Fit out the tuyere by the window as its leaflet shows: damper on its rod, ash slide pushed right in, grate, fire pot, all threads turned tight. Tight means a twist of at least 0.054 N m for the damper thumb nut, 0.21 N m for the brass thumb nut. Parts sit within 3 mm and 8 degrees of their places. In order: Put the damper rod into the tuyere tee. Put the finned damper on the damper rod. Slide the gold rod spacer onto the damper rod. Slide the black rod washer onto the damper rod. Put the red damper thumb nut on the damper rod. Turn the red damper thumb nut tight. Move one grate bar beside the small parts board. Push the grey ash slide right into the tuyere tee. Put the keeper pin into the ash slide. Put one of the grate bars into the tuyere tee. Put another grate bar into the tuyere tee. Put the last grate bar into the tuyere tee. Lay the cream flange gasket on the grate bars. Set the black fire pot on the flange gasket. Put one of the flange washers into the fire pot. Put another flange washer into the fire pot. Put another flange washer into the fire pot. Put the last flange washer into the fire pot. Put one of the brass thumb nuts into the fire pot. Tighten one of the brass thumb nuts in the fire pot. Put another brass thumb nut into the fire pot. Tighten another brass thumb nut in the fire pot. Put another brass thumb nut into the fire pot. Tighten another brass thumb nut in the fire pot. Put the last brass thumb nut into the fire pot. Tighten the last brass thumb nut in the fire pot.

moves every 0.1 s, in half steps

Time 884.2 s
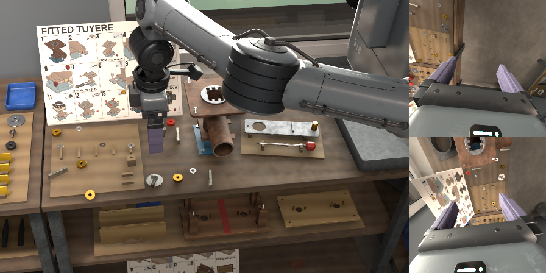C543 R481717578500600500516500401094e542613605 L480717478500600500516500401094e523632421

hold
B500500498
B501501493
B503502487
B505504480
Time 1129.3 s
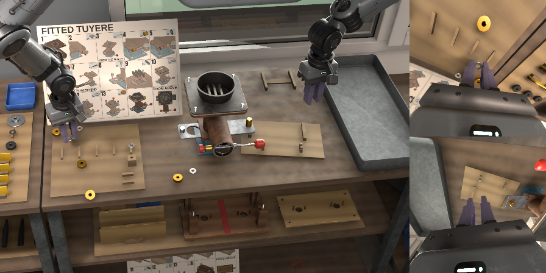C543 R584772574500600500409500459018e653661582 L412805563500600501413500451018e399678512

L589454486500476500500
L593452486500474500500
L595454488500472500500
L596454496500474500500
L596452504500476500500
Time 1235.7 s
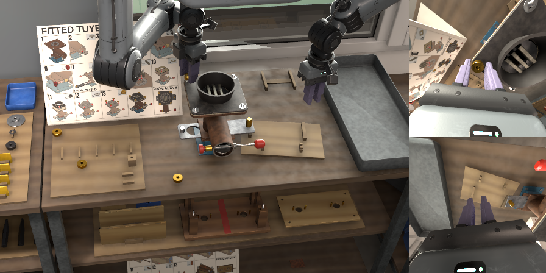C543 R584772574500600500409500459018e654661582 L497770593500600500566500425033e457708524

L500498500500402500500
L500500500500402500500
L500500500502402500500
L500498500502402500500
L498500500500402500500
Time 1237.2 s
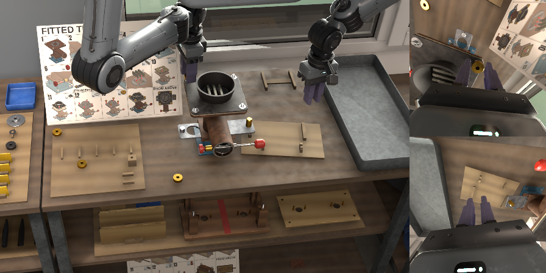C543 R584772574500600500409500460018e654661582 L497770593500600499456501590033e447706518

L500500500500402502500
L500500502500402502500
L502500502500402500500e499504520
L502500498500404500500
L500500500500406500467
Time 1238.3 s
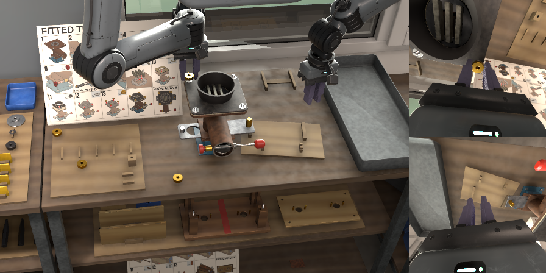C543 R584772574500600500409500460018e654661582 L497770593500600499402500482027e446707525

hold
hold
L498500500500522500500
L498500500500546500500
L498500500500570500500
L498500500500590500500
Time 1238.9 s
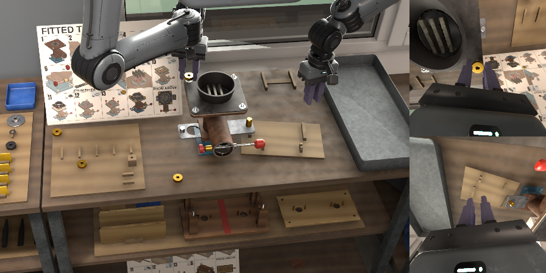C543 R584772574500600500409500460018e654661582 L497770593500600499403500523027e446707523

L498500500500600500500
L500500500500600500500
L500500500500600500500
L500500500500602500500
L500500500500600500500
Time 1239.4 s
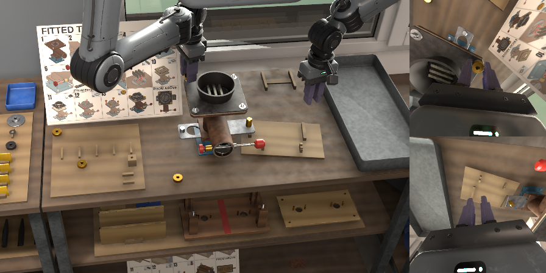C543 R584772574500600500409500459018e654661582 L497770593499600500464500593027e446706520

L500500500500598500500
L500500500500600500500
L500500500500600500500
L500500500498598500500
L500500498498598500500
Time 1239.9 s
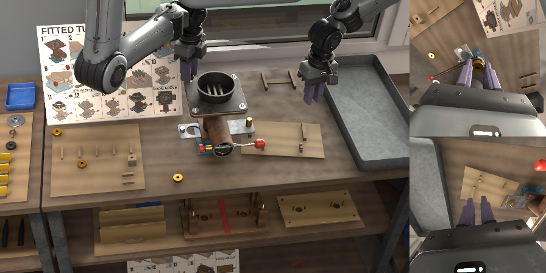C543 R584772574500600500409500460018e654661582 L497770593499600500555500583027e448706518

L500500498500598500500
L500500498500598500500
L500500498498598500500
L500500498498598500500e512500503
L500500498500598500500
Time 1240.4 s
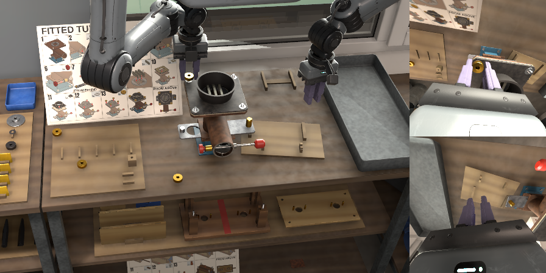C543 R584772574500600500409500459018e654661582 L497770593500600500600500503027e451706519

L498500498500600500500
L498500498500600500500
L498500498500598500500
L498500498498598500500
L498500498498596500510
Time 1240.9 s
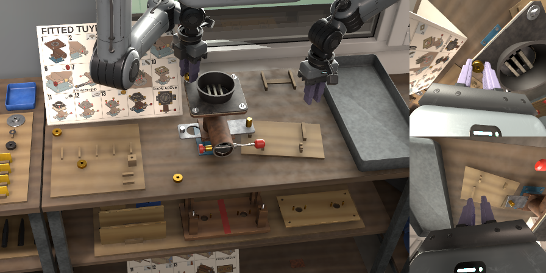C543 R584772574500600500409500459018e653661582 L497770593500600500560500420027e455707523

L498500498500576500506
L498500498500554500500
L498500498500528502500
L498500500500508502500
L498500500
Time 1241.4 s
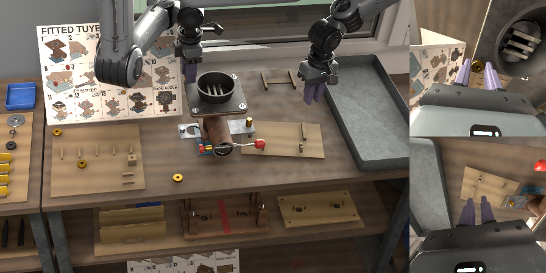C543 R584772574500600500409500459018e653661582 L497770593500600500528500404033e457708525

hold
hold
hold
L500500500500478500500
L500500500500454500500
L500500500500430500500
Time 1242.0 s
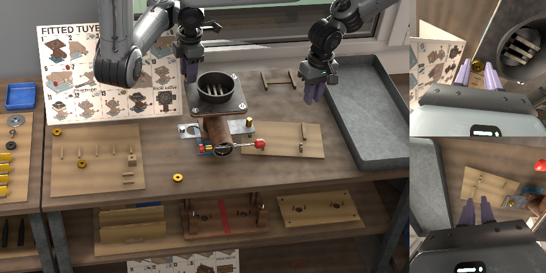C543 R584772574500600500409500459018e653661582 L497770593500600500544500410033e457708524

L500500502500410500500
L500498500500402500500
L500498498500402500500
L500500500502402500500
L500500502502402500500
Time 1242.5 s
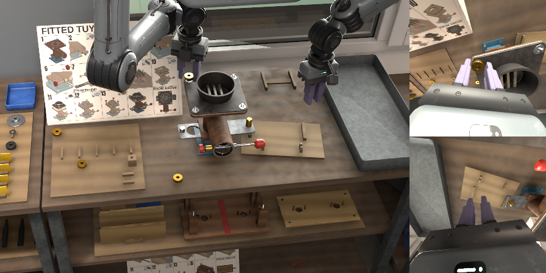C543 R584772574500600500409500459018e653661582 L497770593500600500598500481033e453707520

L498500500500402500500
L502500498500402500500
L500500500502402500500
L500500502502404500500
L500500500500404500500
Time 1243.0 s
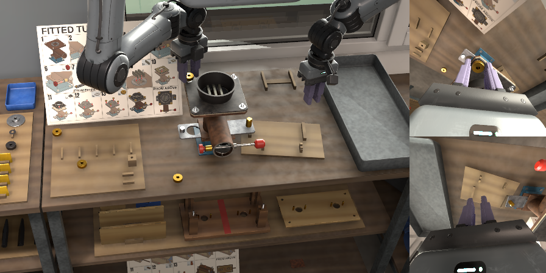C543 R584772574500600500409500459018e653661582 L497770593500600500572500569033e449706518

L500500500500402502500
L500500498500402502500
L500498500500402500500
L500498500500402500500
L500500500500402500500
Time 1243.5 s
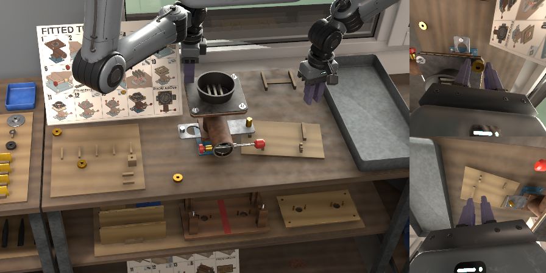C543 R584772574500600500409500459018e653661582 L497770593500600499485501599033e447706519

L500500500500402500500
L500500500500402500500
L500500500500402502500
L500500500500402502500e495504522
L500500500500402500500
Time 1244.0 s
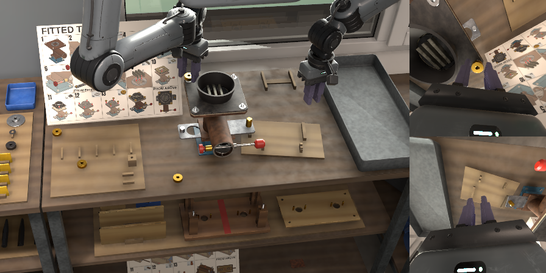C543 R584772574500600500409500459018e653661582 L497770593500600499411500545033e446706522

L500500500500406500467
L502500500500424500500
L500500502500446500500
L500500500500472502500
hold
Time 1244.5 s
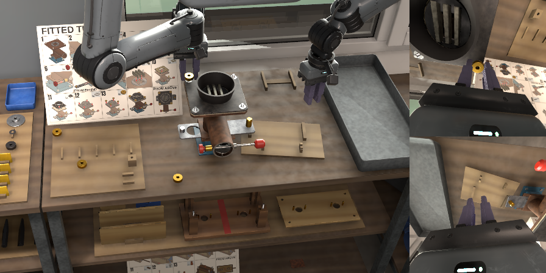C543 R584772574500600500409500459018e653661582 L497770593500600499401500484026e446707524

L498500500500500500500
L498500502500500500500
hold
hold
L498500500500524500500
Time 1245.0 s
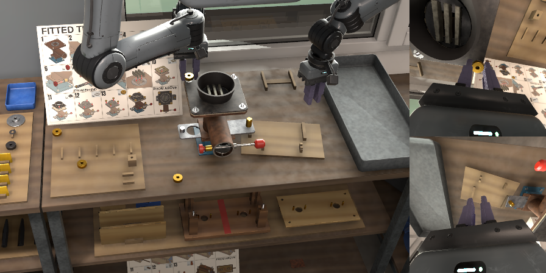C543 R584772574500600500409500459018e653661582 L497770593500600499401500484026e446707524

L498500500500550500500
L498500502500576500500
L498500502500596500500
L498500502500606500500
L500500502500608500500
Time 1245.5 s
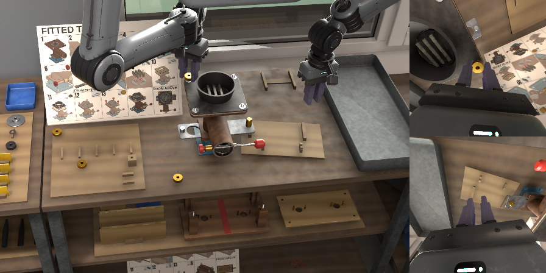C543 R584772574500600500409500459018e653661582 L497770593499600499417500555026e446706521

L500500500500608500500
L500500500500606498500
L500500500500606498500
L500500500500606500500
L500500500500606500500
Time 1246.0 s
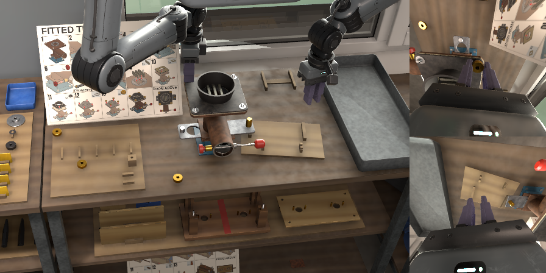C543 R584772574500600500409500460018e653661582 L497770593500600500494500600026e447706518

L500500500500606500500
L500500498500604500500
L500500498500604500500
L500500498500606500500
L500500498500606500500
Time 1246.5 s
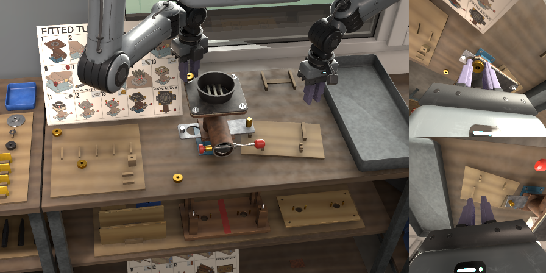C543 R584772574500600500409500460018e653661582 L497770593500600500588500548026e450706519

L500500498500604500500e510502503
L500500498500604500500
L498500498500606500500
L498500498500606500500
L498500498498606500500
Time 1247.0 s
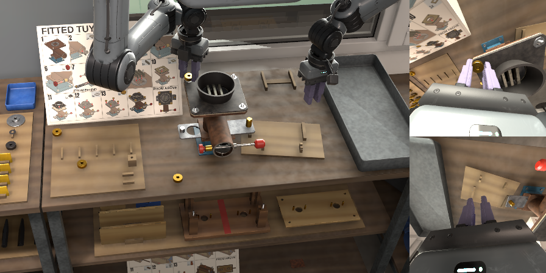C543 R584772574500600500409500460018e654661582 L497770593500600500587500450026e454707522

L498500498498602500510
L498500498500582500507
L496500498500558500500
L496500498500530502500
hold
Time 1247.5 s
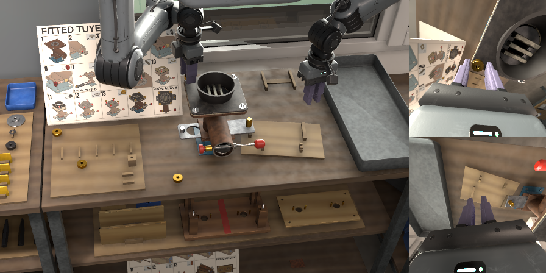C543 R584772574500600500409500459018e653661582 L497770593500600500537500407036e458708525

L502500502500500500500
hold
hold
hold
L500500500500478500500
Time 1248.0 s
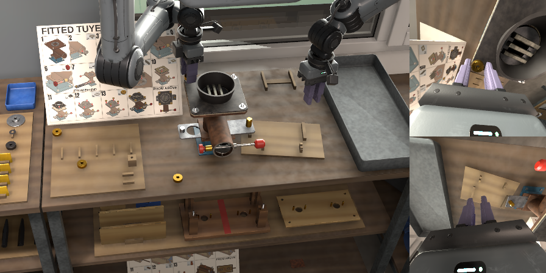C543 R584772574500600500409500459018e654661582 L497770593500600500537500407033e458708525

L500500500500454500500
L500500500500430500500
L500500500500410500500
L500500500500402500500
L500500498500400500500
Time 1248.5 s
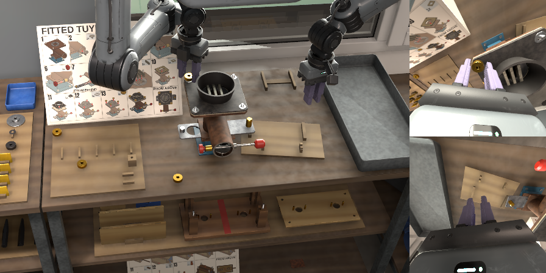C543 R584772574500600500409500460018e654661582 L497770593500600499593500462033e455707522

L500498500502402500500
L500498500502402500500
L498500500500400500500
L500500500500402500500
L500500500500402500500
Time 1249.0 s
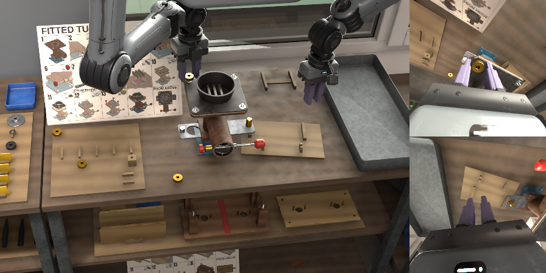C543 R584772574500600500409500460018e654661582 L497770593500600500584500554033e451706519

L500500500500400500500
L500500500500402502500
L500500500500402502500
L500500500502402500500
L500500500502402500500
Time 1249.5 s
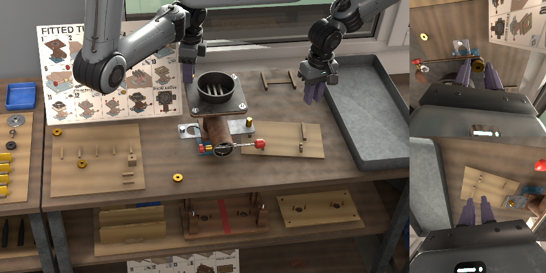C543 R584772574500600500409500459018e654661582 L497770593500600500503500600033e447706518

L500498500500402500500
L500498500500400500500
L500500500500400500500
L500500500500402500500
L500500500500402500500e497504522
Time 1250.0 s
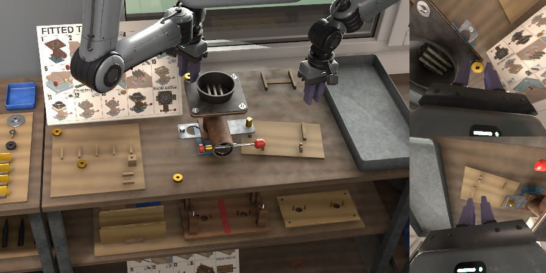C543 R584772574500600500409500459018e654661582 L497769593500600500420500560033e446706520

L500500500500400502500
L500500500500400502500
L500500500500406500467
L500500500500424500500
L500500500500444500500
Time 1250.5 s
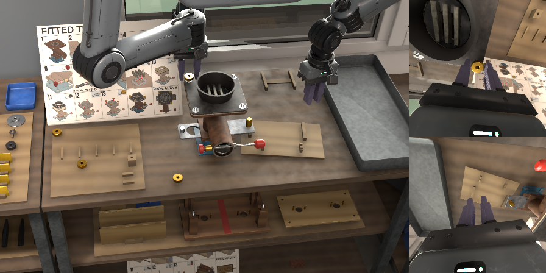C543 R584772574500600500409500460018e654661582 L497769593500600500402500480033e446707525

L500500502500470500500
hold
hold
hold
hold
L498500500500522500500
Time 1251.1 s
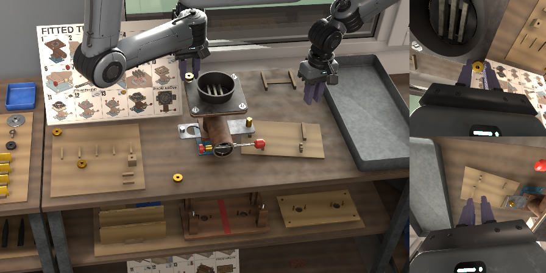C543 R584772574500600500409500460018e654661582 L497769593500600500403500474027e447707526

L498500500500546500500
L498500500500572500500
L498500500500592500500
L498500500500602500500
L498500500500604500500
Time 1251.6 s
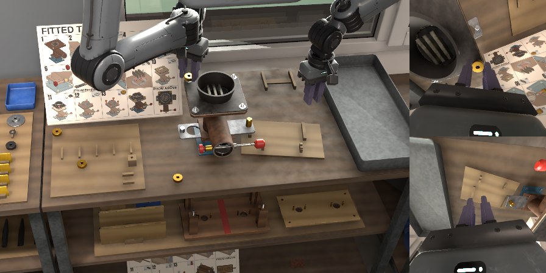C543 R584772574500600500409500460018e654661582 L497769593500600500414500550027e446706522

L498500500500602500500
L498500500500602500500
L498500500500602500500
L498500500500602500500
L498500500500602500500
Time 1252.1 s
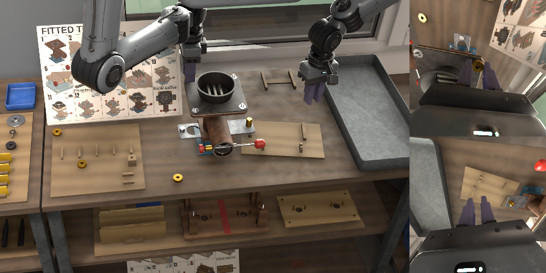C543 R584772574500600500409500460018e654661582 L497770593500600500493500600027e446706519

L498500500500602500500
L498500500500604500500
L498500500500604500500
L498500500500602500500
L498500500500600500500
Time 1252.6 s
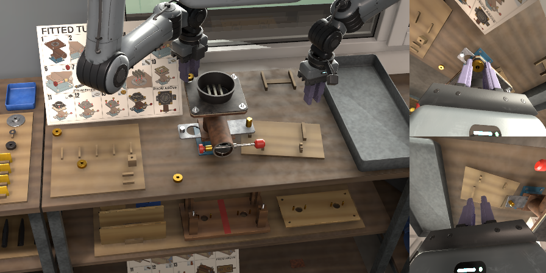C543 R584772574500600500409500460018e654661582 L497770593500600500579500561027e449706518

L498500500500602500500
L498500500500602500500
L498500500500602500500
L498502500500602500500
L498502500500602500500
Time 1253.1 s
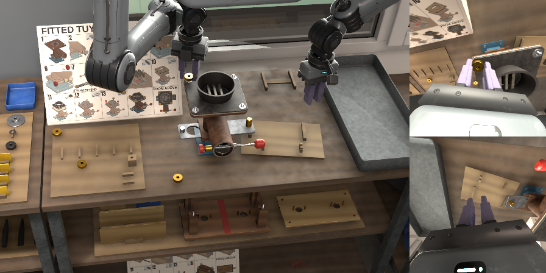C543 R584772574500600500409500460018e654661582 L497770593500600500595500468027e453707521

L498502500500602500500
L498502500500602500500e513502511
L498502500500596500510
L498500500500578500506
L498500500500558500500
